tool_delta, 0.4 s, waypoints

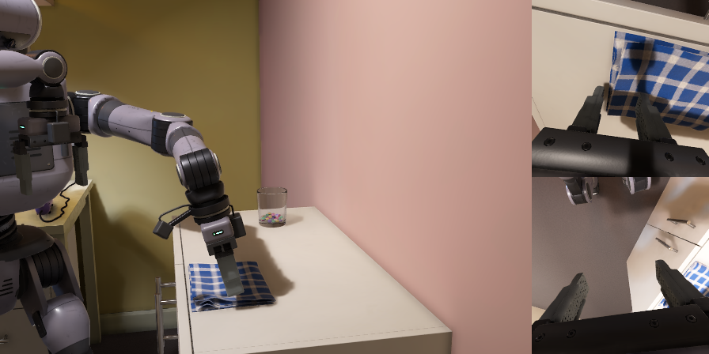R -390 203 974, 0 100 0, 70 0 72, 94. L -64 367 893, 24 97 3, -18 2 98, 46. Camera 1207, 0 20 98, 100 1 0

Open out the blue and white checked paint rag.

R500500500 L504500521500499500500
